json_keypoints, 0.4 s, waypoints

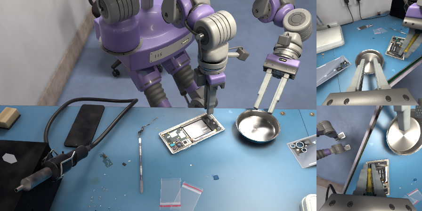R 399 -218 798, 0 0 -100, 90 -43 0, 11. L 513 -136 825, 25 -80 -54, -95 -30 0, 24. Camera 764 -653 1365, -58 42 -70, 64 77 -7
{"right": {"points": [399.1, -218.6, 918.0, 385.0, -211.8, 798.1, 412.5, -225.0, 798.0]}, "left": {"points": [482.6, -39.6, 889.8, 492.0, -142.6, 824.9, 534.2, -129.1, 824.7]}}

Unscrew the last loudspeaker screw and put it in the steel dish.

{"right": {"points": [399.0, -218.5, 916.0, 397.1, -208.7, 796.0, 400.6, -228.4, 796.0]}}
